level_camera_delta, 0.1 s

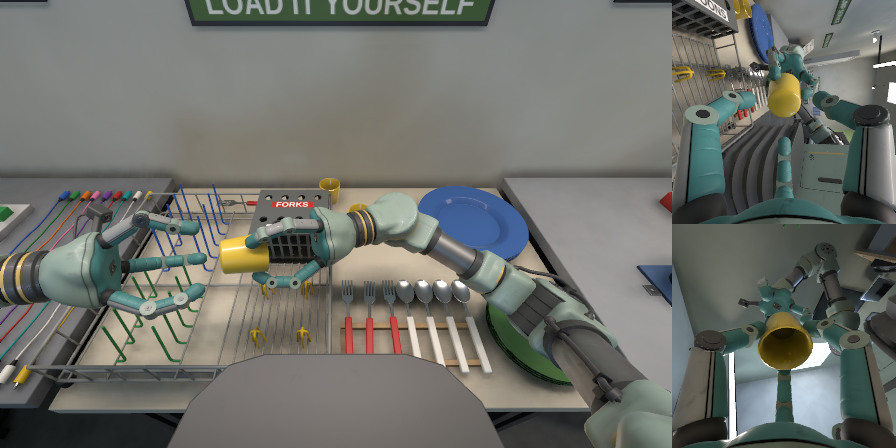R -115 328 260, -93 -9 -37, 38 -25 -89, 49, tips 0 -31 146, 28 16 146, -29 17 146. L -195 312 234, 93 20 31, 8 -93 37, 73, tips 0 45 147, 38 -22 147, -39 -22 147. Base. Head 0 46. Camera 1320, 0 72 70, 100 0 0

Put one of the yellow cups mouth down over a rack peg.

R499500500500500500485t500512496i484491494m516489494 L500500500500500500501t500500500i500500500m500500500 B500500500
